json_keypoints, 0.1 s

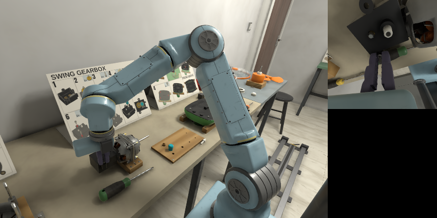R 423 242 89, 0 0 -100, -25 -97 0, 8. Base. Camera 16 458 509, 57 -67 -47, -73 -68 7
{"arm": {"points": [423.7, 241.6, 208.7, 426.5, 255.1, 88.7, 419.7, 228.3, 88.7]}, "base": [0.0, 0.0, 0.000]}

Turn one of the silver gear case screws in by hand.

{"arm": {"points": [423.0, 242.1, 207.7, 428.9, 249.1, 87.6, 415.9, 233.9, 87.8]}, "base": [0.0, 0.1, 0.000]}
